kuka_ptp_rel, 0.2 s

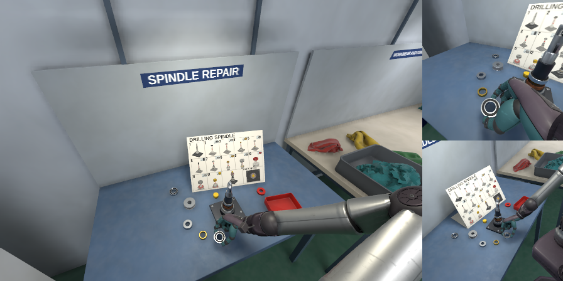R joints 52 58 52 130 55 9 -96, 362 152 44, -33 47 -82, 82 57 0, 26, tips 15 18 124, 15 74 125, 7 45 63, -10 42 56, -22 42 51. Torso joints 663. Base. Camera 30 160 765, 81 7 -58, 8 -100 0

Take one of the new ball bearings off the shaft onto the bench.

PTP_REL {A1 0.81, A2 4.82, A3 -0.35, A4 -0.53, A5 -1.50, A6 -2.87, A7 -2.22}
GRIP(10.7)
